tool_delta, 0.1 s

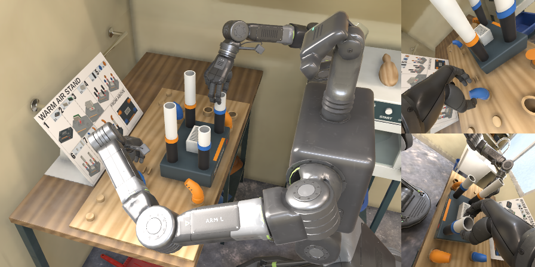R 70 780 1094, -1 100 1, -54 0 -84, 32, tips 15 23 125, 25 70 125, 6 70 125, -10 43 55, -22 42 51. L -202 886 870, 0 100 0, -30 0 -95, 41, tips 15 -19 124, 23 -75 125, 6 -75 125, -10 -40 66, -21 -39 60. Base. Camera 1009, 0 65 76, 100 0 0

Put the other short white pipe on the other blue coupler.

R500499497500500500502t500499500i500501500m500502500r500499501l501499501 L500500500500500500501t500500500i500501500m500501500r500500499l500500500 B500500500
